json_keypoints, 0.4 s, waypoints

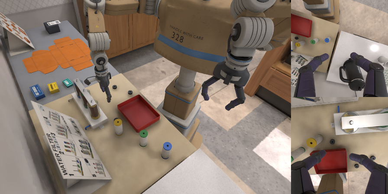R 426 -272 198, 0 1 -100, -44 -90 -1, 55, tips 0 -42 143, 0 30 131. L 405 237 462, 0 0 -100, -1 100 0, 54, tips 0 35 146, 0 -35 147. Base. Camera 871 255 888, -59 -37 -72, -56 82 4
{"right": {"points": [425.5, -272.5, 317.9, 442.3, -237.9, 198.2, 409.4, -305.3, 197.6], "thumb": [0.0, -41.8, 142.9], "index": [0.0, 29.8, 131.3]}, "left": {"points": [405.9, 237.1, 582.5, 405.3, 274.2, 462.5, 405.7, 200.6, 462.4], "thumb": [0.0, 35.3, 145.6], "index": [0.0, -34.9, 146.5]}, "base": [0.0, 0.0, 0.000]}

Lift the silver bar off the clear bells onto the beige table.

{"right": {"points": [430.6, -304.6, 320.9, 446.9, -288.3, 200.9, 414.9, -321.2, 200.9], "thumb": [0.0, -28.8, 135.8], "index": [0.0, 21.0, 127.3]}, "left": {"points": [406.0, 236.9, 582.5, 405.3, 274.0, 462.6, 405.7, 200.3, 462.5], "thumb": [0.0, 35.5, 145.6], "index": [0.0, -34.9, 146.6]}}
